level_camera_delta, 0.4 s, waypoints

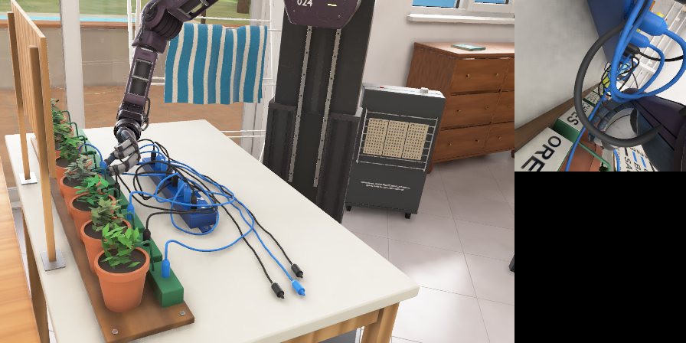R -295 475 1030, -52 29 -81, 84 2 -54, 9, tips 13 29 105, 20 50 106, 5 50 105, -8 34 56, -18 33 49. Base. Camera 536, 4 40 92, 100 -9 0

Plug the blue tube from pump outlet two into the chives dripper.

R499499501500500500499t500501500i500499500m500500500r500500500l500499501
